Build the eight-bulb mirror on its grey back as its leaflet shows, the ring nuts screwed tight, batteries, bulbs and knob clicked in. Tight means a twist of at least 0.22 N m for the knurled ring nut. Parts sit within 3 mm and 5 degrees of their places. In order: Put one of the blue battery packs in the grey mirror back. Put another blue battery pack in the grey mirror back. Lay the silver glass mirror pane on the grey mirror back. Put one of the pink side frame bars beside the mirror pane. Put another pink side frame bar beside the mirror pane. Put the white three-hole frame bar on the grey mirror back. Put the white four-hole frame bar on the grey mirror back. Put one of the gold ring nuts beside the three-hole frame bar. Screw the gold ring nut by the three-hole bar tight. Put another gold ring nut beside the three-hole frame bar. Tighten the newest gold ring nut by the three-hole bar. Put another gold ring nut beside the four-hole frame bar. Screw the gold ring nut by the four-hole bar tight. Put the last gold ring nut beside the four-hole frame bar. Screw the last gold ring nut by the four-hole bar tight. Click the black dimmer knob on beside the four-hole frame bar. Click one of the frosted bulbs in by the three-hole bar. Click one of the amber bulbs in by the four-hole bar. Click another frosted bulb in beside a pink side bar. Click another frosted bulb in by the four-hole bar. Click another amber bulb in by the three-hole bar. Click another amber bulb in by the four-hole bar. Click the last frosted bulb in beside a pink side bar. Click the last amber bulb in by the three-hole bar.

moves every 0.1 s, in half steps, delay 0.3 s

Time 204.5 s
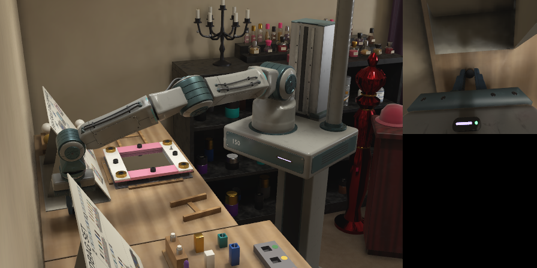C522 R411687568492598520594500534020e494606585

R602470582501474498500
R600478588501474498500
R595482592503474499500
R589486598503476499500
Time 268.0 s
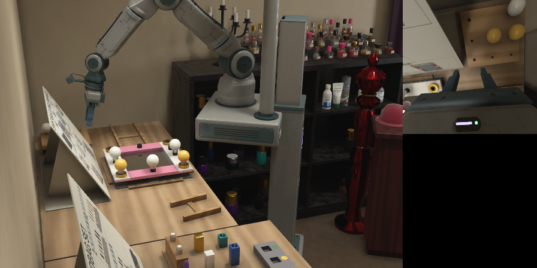C522 R392667695480598494475501597051e470549695

R438518522499512502500e465550506
R477506507
hold
hold
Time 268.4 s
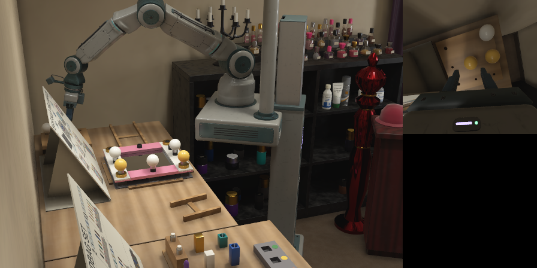C522 R371672705479598497489500599051e457564697

hold
hold
R496526500
R491552496
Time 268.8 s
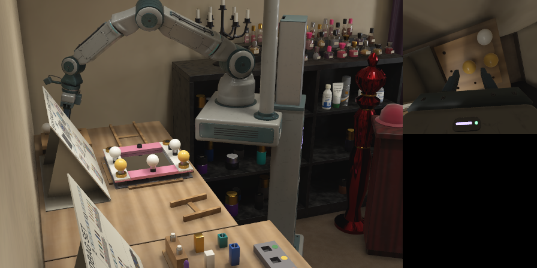C522 R370672705479598498490500599051e455567698

R488566497
R488552497
R494532498
R497514501
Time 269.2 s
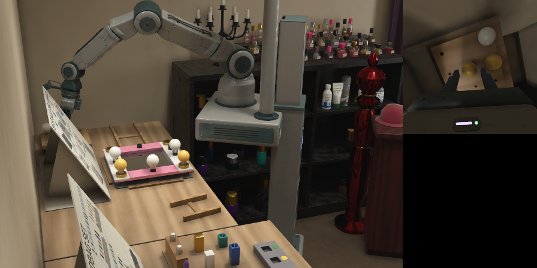C522 R369679705479598498490500599051e453570698

hold
R502500501
hold
R500500500500500500460
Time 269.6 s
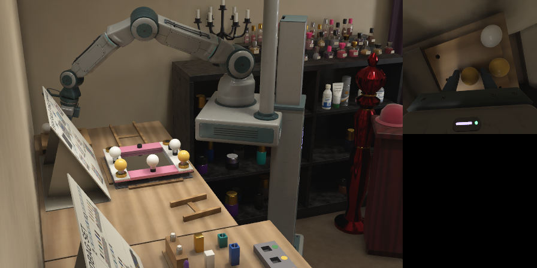C522 R367685705478598498490500599051e450575698

R500500500500500500460
R500500500500500500460
R500500500500500500490
R500500500500500500490
R500500500500500500490
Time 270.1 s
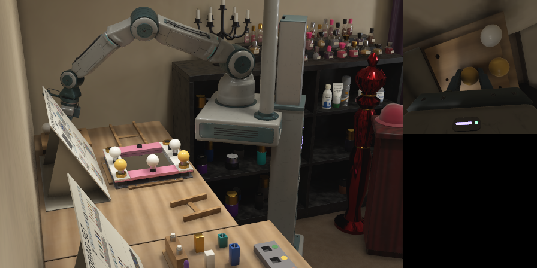C522 R367685705478598498490500599038e450575698

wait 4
R500474500
R506450499500502500500
R535436494500512500500
R571444486500522500500
R605458477500530500500
R623472474501534498500e579426446
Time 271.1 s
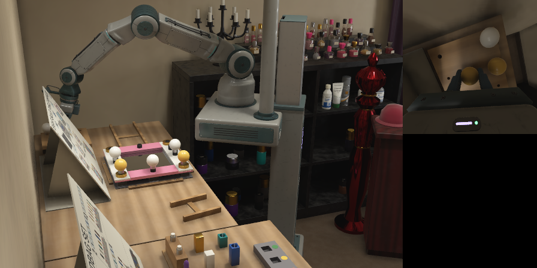C522 R368680705478598498490500600037e451572698

R630484474501536498500e582436443
R632488473501536498500e583444449
R633492474501534498500e582450453
R633496474500534500500e584456454
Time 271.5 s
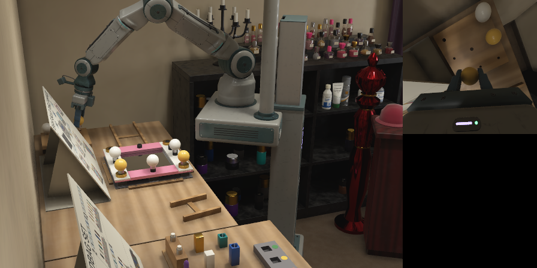C522 R386671701478598502509500600037e464557690

R633498474500536500500
R634500472501536498500
R634500472501534498500
R633500471500534500500
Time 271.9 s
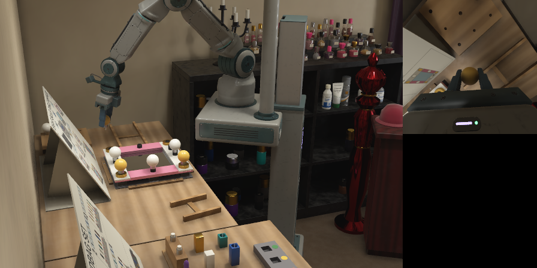C522 R413670696479598507532500595037e481546681

R632502473500536500500
R630504474500534500500
R623504474499532497500
R607502478499528497500
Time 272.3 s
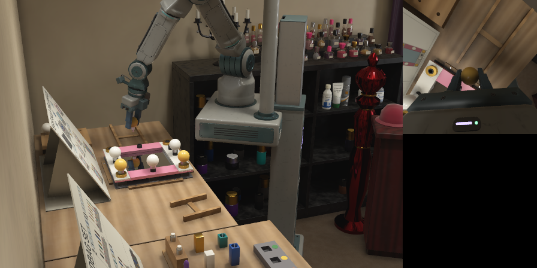C522 R440669690482598512554500584037e499540673

R565502487500518500500
hold
hold
R497500501
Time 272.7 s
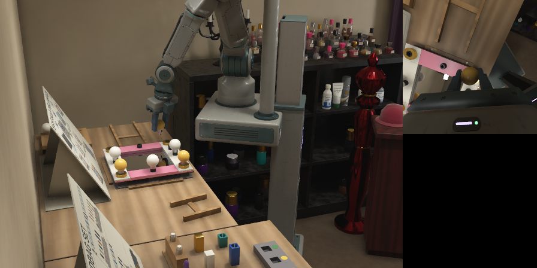C522 R464670685485598516572500569037e518538667

hold
R506508494499500497500
R511522486498500496500
R512530484
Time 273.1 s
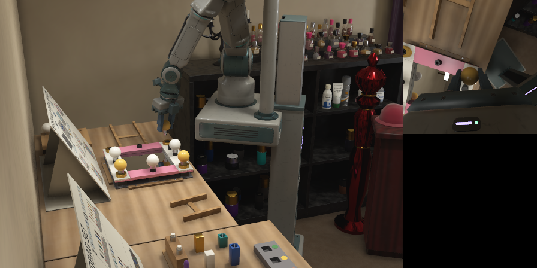C522 R467670685486598516574500567037e520538666

R506524490e483512489
R502520497e483510494
R501520498e476510497
R500526500e466510497
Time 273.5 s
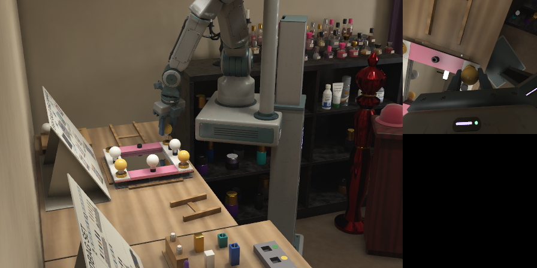C522 R469674683487598516574499567037e518539665

R499530502e460512500
R499528502e464512501
Re471514498
hold
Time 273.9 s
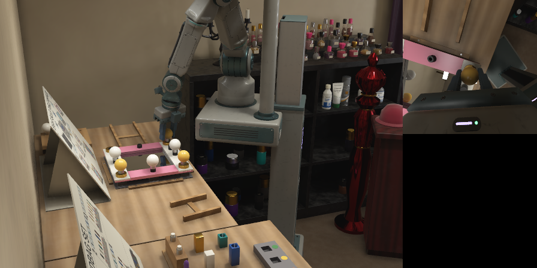C522 R469678682487598515574499567037e514541664

hold
R503512499
R503500499
R503496499
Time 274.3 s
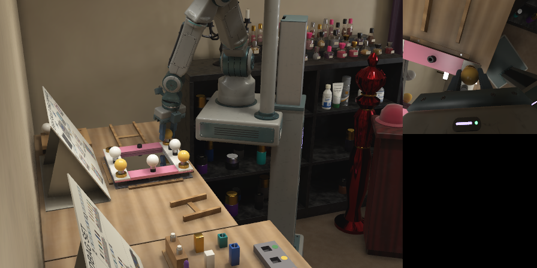C522 R469678682486598515574500567037e513541664

hold
hold
hold
hold
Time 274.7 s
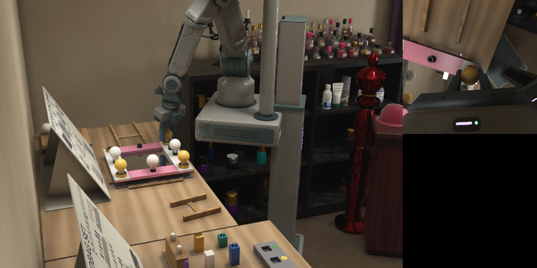C522 R469678682487598515574500567037e514541664

R501498498501500498513
R501500498
hold
hold
hold
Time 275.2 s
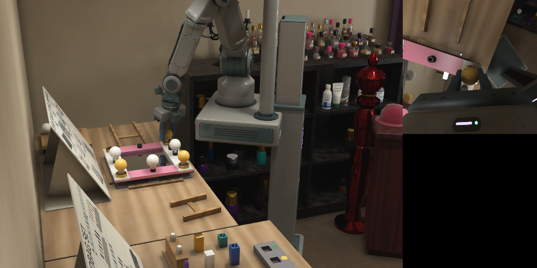C522 R469678682487598515574499567042e514541664

hold
hold
hold
R500468500
R494436501499498502500
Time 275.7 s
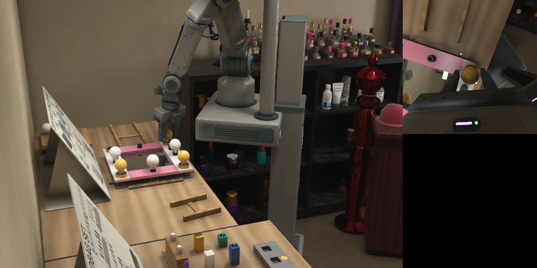C522 R470678682487598516574499567050e514542663

R470424509499488502500
R438438519500480500500
R401458529501474498500
R384476533502470501500e425502521
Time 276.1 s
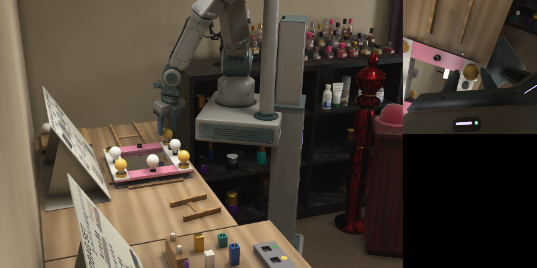C522 R469670682487598515573500568050e521539665

R375490536502470501500e407512519
R372500537500470500500e402518523
R372504537500468500500e399524528
R373506535499468502500
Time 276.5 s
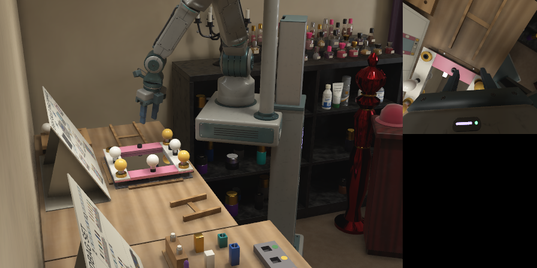C522 R449662688484598513559499581050e514536672

R374508533501468503500
R373512535501470503500
R375514536500470500500
R376514534499470502500
